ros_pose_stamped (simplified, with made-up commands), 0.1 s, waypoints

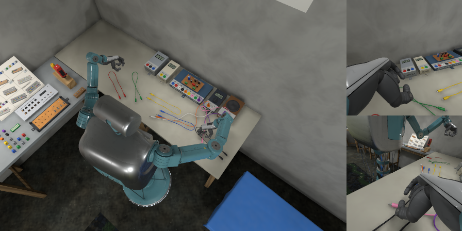R 377 -362 55, -50 -4 -87, -8 100 0, 9, tips 18 29 107, 18 64 108, 6 43 74. L 523 356 265, -1 -50 -87, -100 2 0, 9, tips 17 -30 106, 18 -64 108, 6 -43 74. Base. Camera -187 -461 1527, 38 22 -90, 45 -89 -3
right_pose: {position: {x: 0.3766, y: -0.3617, z: 0.0550}, orientation: {x: 0.039, y: -0.965, z: 0.009, w: 0.258}}
right_gripper: {position: 0.0094}
right_thumb: {thumb_x: 0.0177, thumb_y: 0.0295, thumb_z: 0.1068}
right_index: {index_x: 0.0178, index_y: 0.0643, index_z: 0.1075}
right_middle: {middle_x: 0.0060, middle_y: 0.0435, middle_z: 0.0739}
left_pose: {position: {x: 0.5234, y: 0.3556, z: 0.2650}, orientation: {x: 0.675, y: -0.691, z: 0.180, w: 0.184}}
left_gripper: {position: 0.0091}
left_thumb: {thumb_x: 0.0174, thumb_y: -0.0296, thumb_z: 0.1060}
left_index: {index_x: 0.0176, index_y: -0.0642, index_z: 0.1075}
left_middle: {middle_x: 0.0064, middle_y: -0.0432, middle_z: 0.0737}
base: {forward: 0.0000, left: 0.0000, turn_left: 0.000}

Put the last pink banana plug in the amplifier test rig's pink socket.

right_pose: {position: {x: 0.3683, y: -0.3640, z: 0.0218}, orientation: {x: 0.029, y: -0.966, z: 0.073, w: 0.247}}
right_gripper: {position: 0.0109}
right_thumb: {thumb_x: 0.0176, thumb_y: 0.0294, thumb_z: 0.1068}
right_index: {index_x: 0.0176, index_y: 0.0655, index_z: 0.1074}
right_middle: {middle_x: 0.0060, middle_y: 0.0437, middle_z: 0.0743}
left_pose: {position: {x: 0.5232, y: 0.3555, z: 0.2652}, orientation: {x: 0.676, y: -0.691, z: 0.180, w: 0.183}}
left_gripper: {position: 0.0100}
left_thumb: {thumb_x: 0.0174, thumb_y: -0.0294, thumb_z: 0.1060}
left_index: {index_x: 0.0175, index_y: -0.0639, index_z: 0.1075}
left_middle: {middle_x: 0.0063, middle_y: -0.0433, middle_z: 0.0739}
base: {forward: 0.0000, left: -0.0002, turn_left: 0.000}
